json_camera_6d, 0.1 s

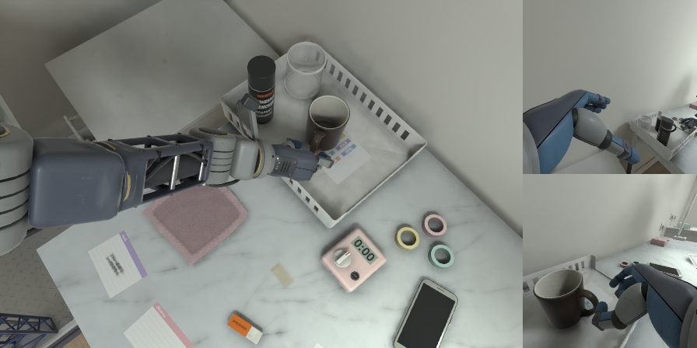R 93 -45 701, 41 -28 87, 86 43 -27, 20, tips 14 17 90, 14 62 91, 5 37 63, -8 34 55. L -310 -496 651, 57 80 18, -82 57 3, 81, tips 13 10 103, 18 -89 104, 3 -89 105, -11 -90 102. Camera 1474, 0 -39 -92
{"right": {"position": [0.093, -0.045, 0.701], "rotation": [0.302, -0.859, -0.414, 0.861, 0.432, -0.268], "gripper": 0.020, "thumb": [0.014, 0.017, 0.090], "index": [0.014, 0.062, 0.091], "middle": [0.005, 0.037, 0.063], "ring": [-0.008, 0.034, 0.055]}, "left": {"position": [-0.310, -0.496, 0.651], "rotation": [0.081, 0.167, -0.983, -0.818, 0.575, 0.030], "gripper": 0.081, "thumb": [0.013, 0.010, 0.103], "index": [0.018, -0.089, 0.104], "middle": [0.003, -0.089, 0.105], "ring": [-0.011, -0.090, 0.102]}}

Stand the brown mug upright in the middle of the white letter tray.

{"right": {"position": [0.077, -0.048, 0.665], "rotation": [0.307, -0.859, -0.410, 0.862, 0.433, -0.262], "gripper": 0.024, "thumb": [0.013, 0.012, 0.091], "index": [0.013, 0.066, 0.091], "middle": [0.005, 0.037, 0.063], "ring": [-0.008, 0.033, 0.055]}, "left": {"position": [-0.310, -0.496, 0.651], "rotation": [0.080, 0.168, -0.983, -0.817, 0.575, 0.032], "gripper": 0.081, "thumb": [0.013, 0.010, 0.103], "index": [0.018, -0.089, 0.104], "middle": [0.003, -0.089, 0.105], "ring": [-0.011, -0.090, 0.102]}}
